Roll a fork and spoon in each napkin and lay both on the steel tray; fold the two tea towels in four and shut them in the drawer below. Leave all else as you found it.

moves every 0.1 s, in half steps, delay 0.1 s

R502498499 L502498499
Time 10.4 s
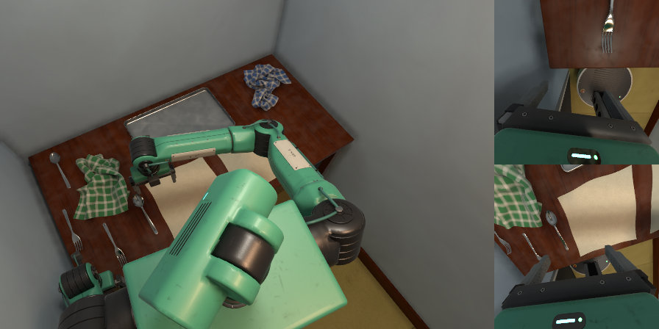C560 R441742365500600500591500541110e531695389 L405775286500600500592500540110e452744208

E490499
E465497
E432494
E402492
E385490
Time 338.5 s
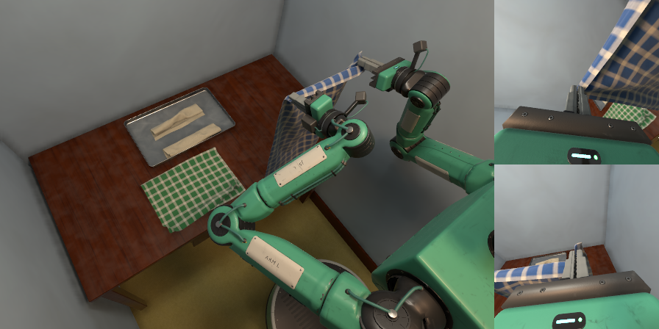C560 R594650431446531578582500557002e663716403 L539650393446531578538592490002e504689314

hold
hold
hold
hold
hold
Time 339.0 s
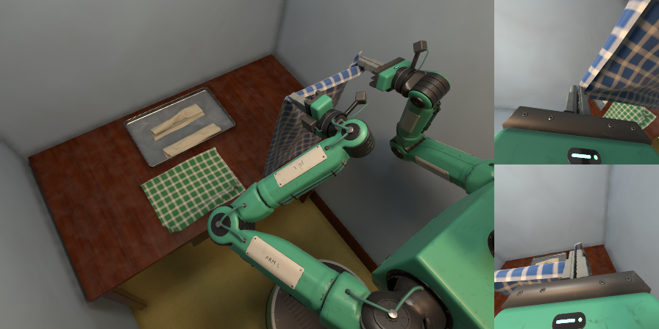C560 R594650431446531578582500557002e663716403 L539650393446531578538592490002e504689314

hold
hold
hold
hold
hold
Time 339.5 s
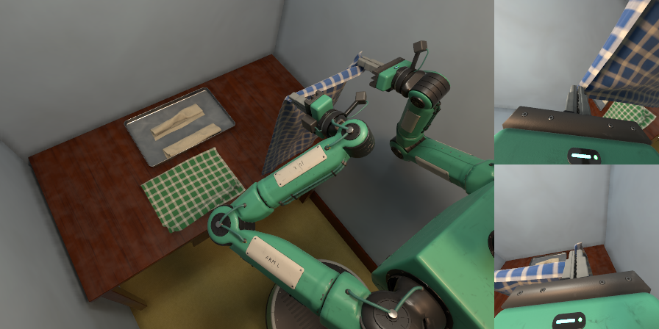C560 R594650431446531578582500557002e663716403 L539650393446531578538592490002e504689314

hold
hold
hold
hold
hold
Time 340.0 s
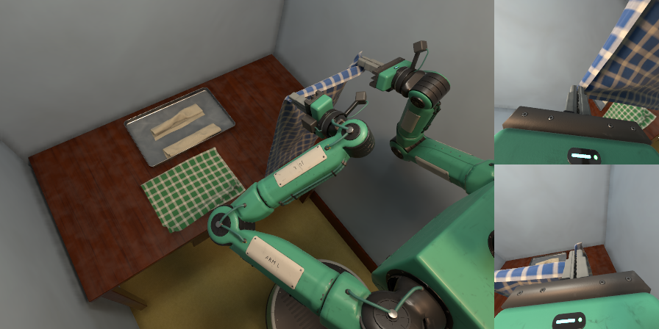C560 R594650431446531578582500557002e663716403 L539650393446531578538592490002e504689314

hold
hold
hold
R503502492 L503500492
R505506486498500499500 L506504487502500501500
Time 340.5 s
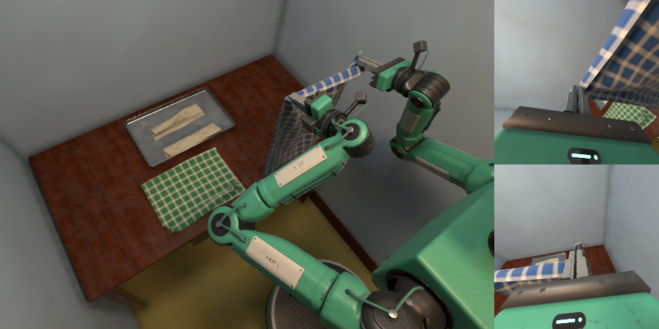C560 R594651431446531578582500557002e663716403 L539650393446531578538592490002e504689314

R509510480 L508508481
R510514475498500499500 L509510477502500501500
R510516475497500498500 L510512475502500501500
R510518475 L510512475503500502500
R509518477497500498500 L510514478
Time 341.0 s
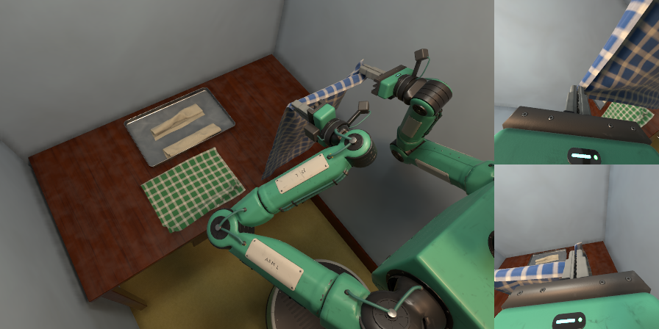C560 R596654426447533578583500557002e664718402 L541653388446529579537592491002e504691313

R509518480 L509516480502500501500
R508518481497498498500 L508516481502500501500
R507520483 L507516483
R506520487498500496500 L506516487503500502500
R505522489 L505516489
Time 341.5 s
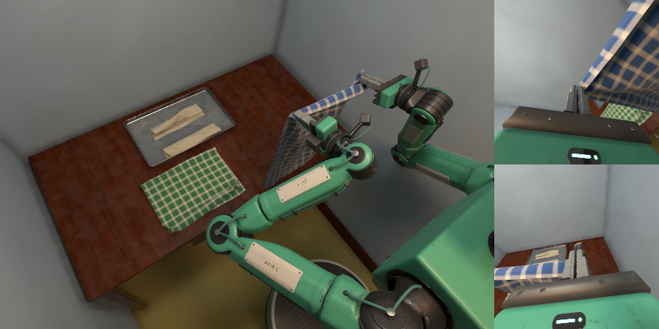C560 R598660422447536576582500557002e666722399 L543658384445527579536593493002e504695310

R504522491497500498500 L503518492
R503522492495500497500 L503520492
R503522495495500497500 L505520493
R502524497495500497500 L503522495500500497500
R503524495495500497500 L503522495
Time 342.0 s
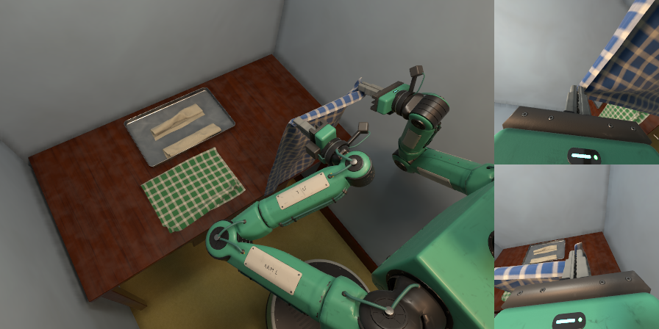C560 R599666421448540575582500557002e668725396 L544663383445526579535593493002e504698307

R503524495495500497500 L503522495498500499500
R502526494495500497500 L502524494
R502526494493500495500 L502524494498498499500
R502526497493500495500 L502526494
R502526497495500497500 L502526497498500499500
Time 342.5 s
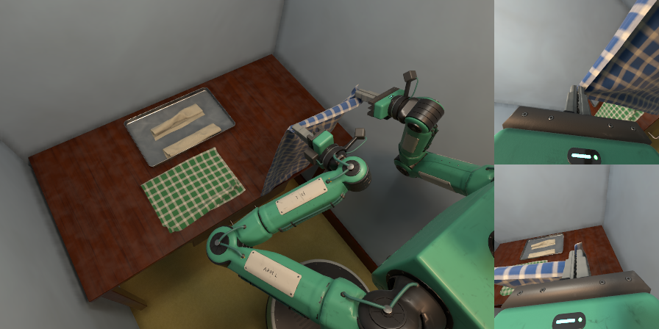C560 R599673420450546573582500557002e671728393 L544670382445528579537593492002e504702304

R502526497495500497500 L502528497498500499500
R502528494495500497500 L502528497498500499500
R502528497495500497500 L502528497498500499500
R502528497495498497500 L502526497498500499500
R502522497495498497500 L502522497
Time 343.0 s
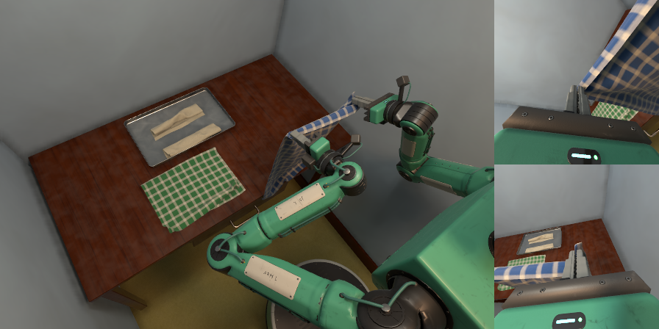C560 R600681420451551571582500557002e674731390 L544678382446530578538592491002e504706300

R502514497497500498500 L502516497
R500506497 L500508497
R500502497
hold
hold
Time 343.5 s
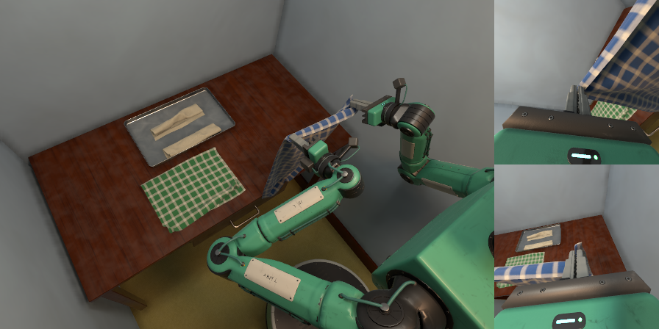C560 R599684420452553570582500557002e675733388 L544681382446531578538592490002e505708298

hold
hold
hold
hold
L502498497
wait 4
L500498500
R498498503502500501500 L497498505498500499500
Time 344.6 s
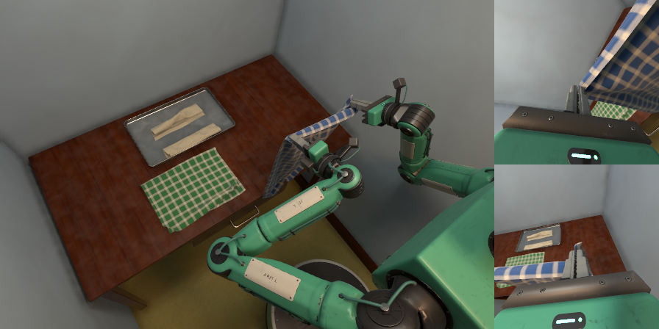C560 R600684420452553570582500557002e676733388 L545681382446531578538592490002e505708298

R492498511 L491498513e493490500
R485498521503500502500 L484500523498500499500
R480498528505500503500 L479500529498500499500
R479500529505500503500 L478500531497500498500
R479500529505500503500 L478500531497500498500
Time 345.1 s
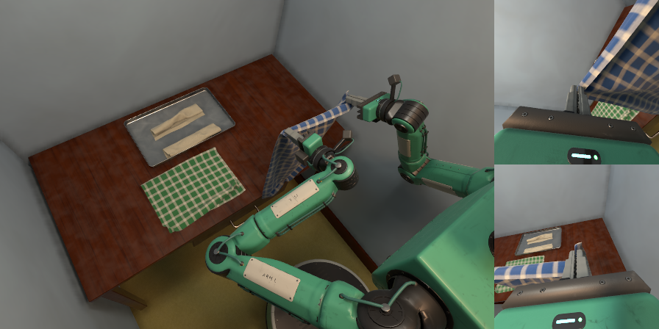C560 R596684425451551571582500557002e676733388 L541681387446533578539591489002e504706298

R479500529505500503500 L478500531497500498500
R479500529507498505500 L478502531497502498500
R479500529507498505500e505496506 L478500531
R480500528505500503500 L478500531498500499500
R480502528503500502500 L481500531497500498500
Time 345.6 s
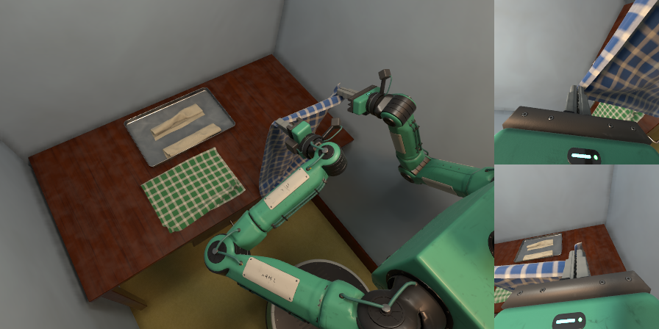C560 R590685433449546573582500557002e676732389 L534682396447536577541590486002e503705299

R479504529503500502500 L481502531
R479504529502500501500 L479504529498500499500
R479506529 L479508529498500499500
R479510529498500499500 L479510529497500498500
R479512529497500498500 L479512529
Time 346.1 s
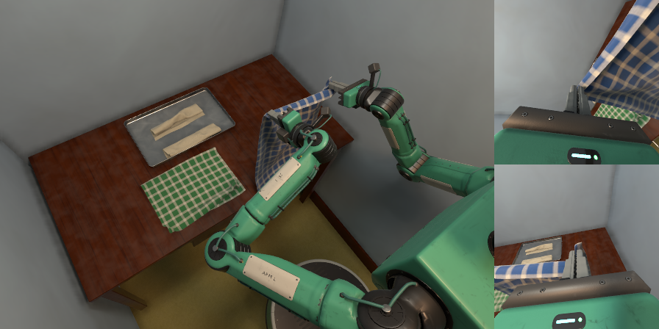C560 R584687442449545573582500557002e674731390 L529683405448539576542589484002e503704301

R480514528 L479512529498500499500
R478516528498500499500 L479516529498500499500
R479516527498500499500 L480518528498500496500e499494504
R479516529497500498500 L480520528
R480518528 L480518528498500499500
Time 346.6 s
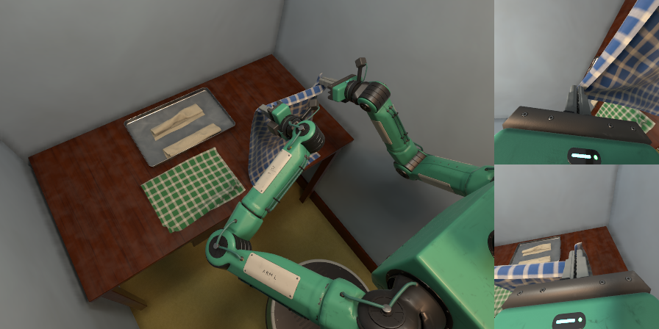C560 R579691450450547572582500557002e671730391 L523688413448542575545588482002e504703302

R480520528498500499500 L483520527498500499500
R480518528498500499500 L483520527498500499500
R482518526497498498500 L482520526497500498500
R481518523497498498500 L480518525
R483520525497500498500 L480520525497500498500
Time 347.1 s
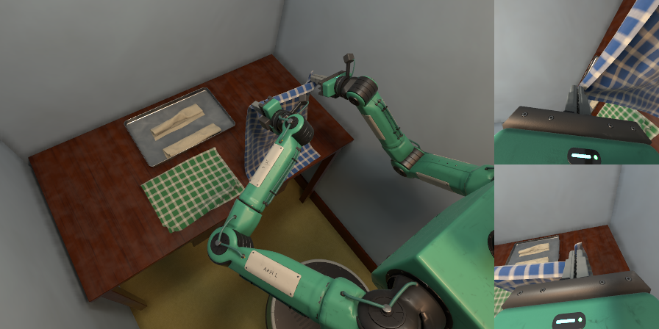C560 R573697458451550571582500557002e668728393 L518694421449544574546587480002e505703304

R483520525 L483522525497500498500
R483522525497500498500 L484522526497500498500
R483524525497500498500 L483524525497500498500
R483524525497500498500 L484524523497502498500
R484524523497500498500 L484524523497500498500
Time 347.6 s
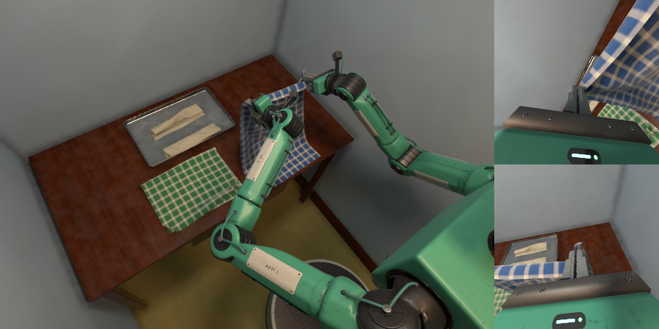C560 R568703465452553569582500557002e664727394 L512700428450548572548585477002e506703307

R484524523497500498500 L484526523497500498500
R484526523497500498500 L484526523497500498500
R484526523497500498500 L484526523497500498500
R484526523497500498500 L484526523497500498500
R484526523497500498500 L484528523497500498500
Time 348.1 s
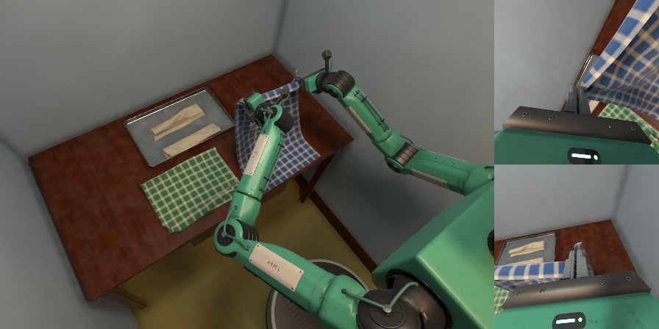C560 R564710472453557568582500557002e661725394 L508708435451551571549583474002e509703309

R484526523497500498500 L485526521497500498500
R483524520 L485526521497500498500
R483526520497498498500 L485526521497500498500
R485528521 L485526521
R485526521498500499500 L485526521497500498500
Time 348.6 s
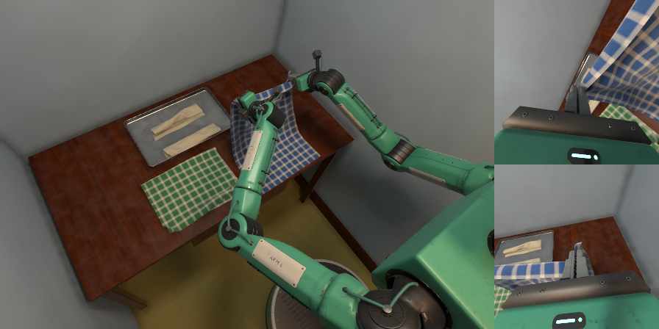C560 R558719479454560566582500557002e656722396 L503716442452554569551581472002e512702314

R485526521498500499500 L485526521
R485526521497500498500 L485526521498500499500
R485528521 L485528521498500499500
R485528519498500499500 L486528520497500498500
R486528520497500498500 L486528520
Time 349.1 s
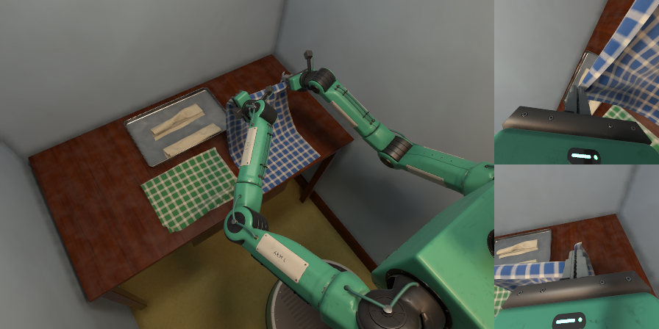C560 R554726485455562565582500557002e652720397 L499723448453556568552580470002e515702318

R486528520 L486530520497500498500
R486526520498500499500 L487528518
R488524514498500499500 L491522513498500499500
R494514508 L491514509
R499504502 L498504503
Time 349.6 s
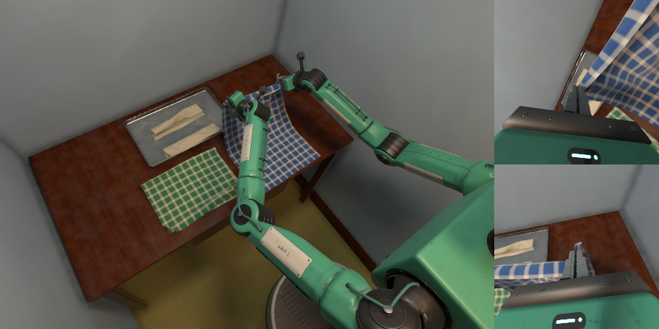C560 R551733490456564563582500557002e647717397 L496731453454559567554578468002e520701322

hold
R500496497
hold
hold
hold
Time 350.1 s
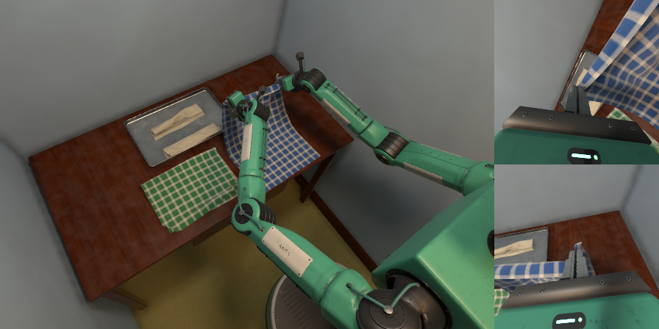C560 R551734491456564563582500557002e646716398 L495731454454559567554578468002e520700323

hold
hold
hold
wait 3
R505508493498500499500 L505508493497502498500
R509520491497500498500 L509518487495502497500
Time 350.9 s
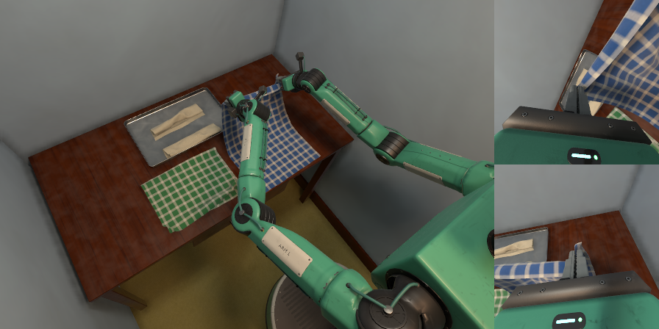C560 R551734491456564563582500557002e646716398 L495731454454559567554578468002e520700323

R512534486495500497500 L513530478493500495500
R515540481493500495500e507506497 L518534474492500494500
R518540478493500493500e510508497 L522536472492500494500
R519532477492500494500e510508497 L523528470492500494500e499510492
R520522475492500494500 L524520466491500496500e494508488
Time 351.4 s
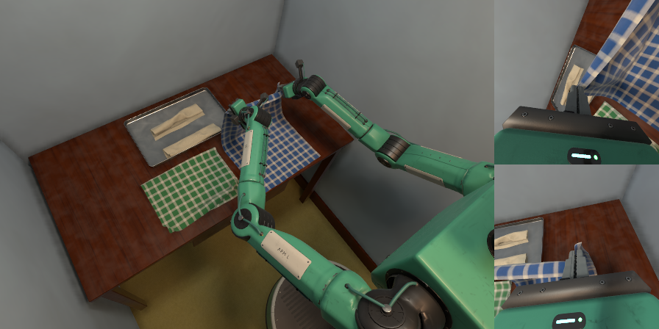C560 R554743487459569560582500557002e649719396 L499740448457565563557573463002e520704321

R522514472493500495500 L525512464491502496500
R525508468493500495500 L528508463491502496500
R526506467493500495500 L529504462492502494500
R529504466493500495500 L530504460491500496500
R529504466493500495500 L530504457491500496500
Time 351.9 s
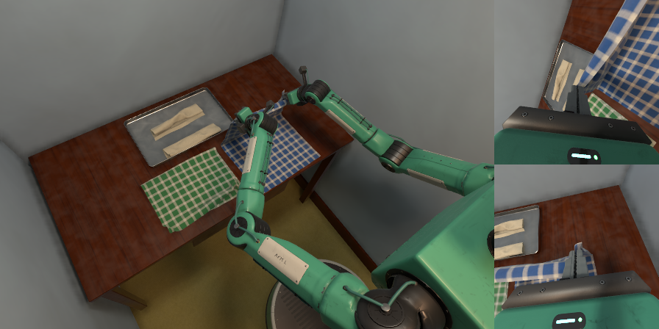C560 R561747479462575555582500557002e655724394 L507743438461572557560567456002e517708314

R529504466493500495500 L531502459491502496500
R528504463493500495500 L531504459491502496500
R528506463492500494500 L530508460491502496500
R527508465492500494500 L530508460491502496500
R529510466490500493500 L529510462489502495500
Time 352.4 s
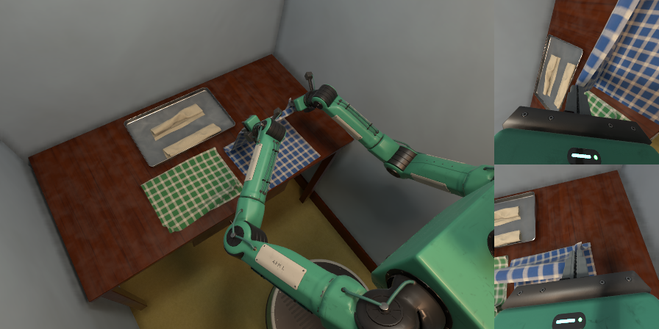C560 R568749470466580550582500557002e661729391 L515745428464578552561562450002e515711309

R527512465490498493500 L529514462489502492500
R527514465490498493500 L529516462490502493500
R529518466490500493500 L530518460489502495500
R529518466492500494500 L529520462489502495500
R529520466492500494500 L528522463487502494500
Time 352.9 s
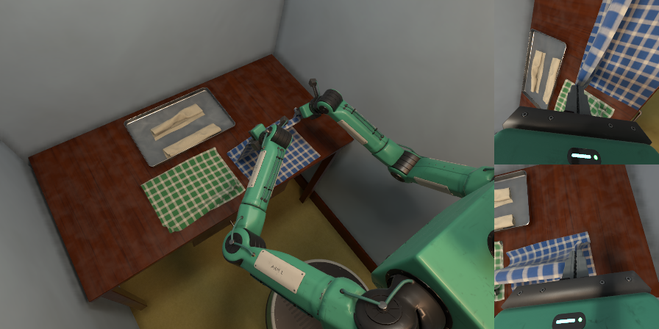C560 R575754461470586542582500557002e666732388 L523750419470584545563553443002e515714305

R526522467490500493500 L528524463487502494500
R525520468490500493500 L527524465489502495500
R523522470490500493500 L524526466489502495500
R523524470490500493500 L525526468489502495500e502504494
R521524473490500493500 L523526470489502495500
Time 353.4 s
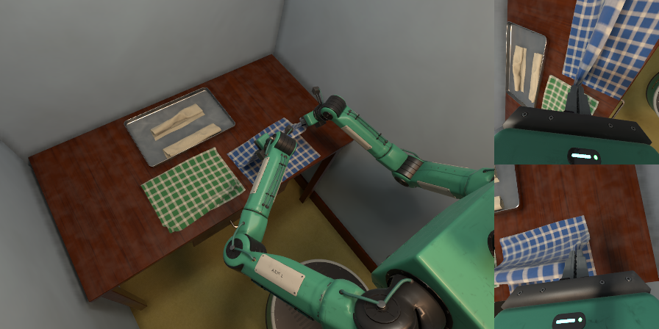C560 R581759455475590536582500557002e670734386 L529756411474589537564544438002e516717303

R520524475490500493500 L522528472490502493500
R520526475490500493500 L521530473489502492500
R518528474492500494500 L518532474489502492500
R517532475492500494500 L520536472490502493500
R519532477490500493500 L518538474490502493500
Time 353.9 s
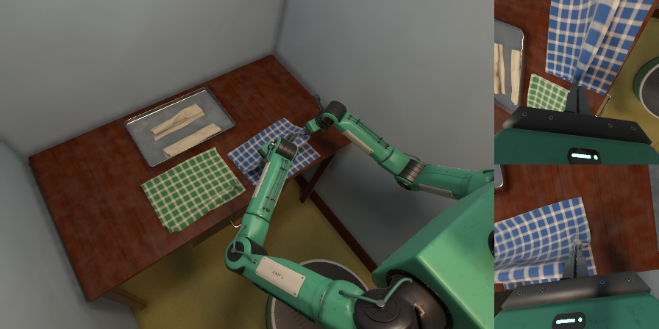C560 R586767448481594528582500557002e673736383 L534765405481594528566534433002e517719301

R518532478490500493500 L519536477489502495500
R517534480490500493500 L519540477489502495500
R515536481492500494500 L518542478490502493500
R515536481492500494500 L515542479490502493500
R510528485493500495500 L511532484492500494500
